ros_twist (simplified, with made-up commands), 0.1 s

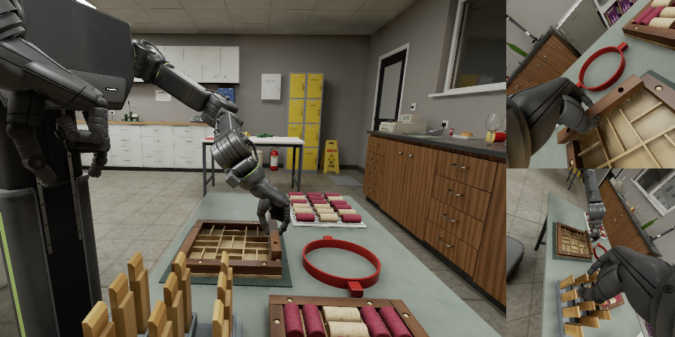R 452 -301 242, 0 0 -100, 34 94 0, 15, tips 12 20 104, 13 60 105, 5 36 62, -9 34 55, -18 32 50. L 577 39 46, 0 -1 -100, -94 -33 0, 7, tips 12 -25 104, 13 -52 105, 6 -37 53, -8 -35 47, -18 -35 43. Base. Camera 709 -477 301, -33 92 -21, 94 34 2

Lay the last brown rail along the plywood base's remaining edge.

right_twist: {linear: {x: 0.000, y: 0.000, z: 0.000}, angular: {x: 0.00, y: 0.00, z: 0.00}}
right_gripper: {position: 0.015}
right_thumb: {thumb_x: 0.000, thumb_y: 0.000, thumb_z: 0.000}
right_index: {index_x: 0.000, index_y: 0.000, index_z: 0.000}
right_middle: {middle_x: 0.000, middle_y: 0.000, middle_z: 0.000}
right_ring: {ring_x: 0.000, ring_y: 0.000, ring_z: 0.000}
right_little: {little_x: 0.000, little_y: 0.000, little_z: 0.000}
left_twist: {linear: {x: 0.002, y: 0.007, z: -0.020}, angular: {x: 0.05, y: 0.00, z: 0.00}}
left_gripper: {position: 0.000}
left_thumb: {thumb_x: 0.000, thumb_y: 0.000, thumb_z: 0.000}
left_index: {index_x: 0.000, index_y: 0.000, index_z: 0.000}
left_middle: {middle_x: 0.000, middle_y: 0.000, middle_z: 0.000}
left_ring: {ring_x: 0.000, ring_y: 0.000, ring_z: 0.000}
left_little: {little_x: 0.000, little_y: 0.000, little_z: 0.000}
cmd_vel: {linear: {x: 0.000, y: 0.000}, angular: {z: 0.00}}
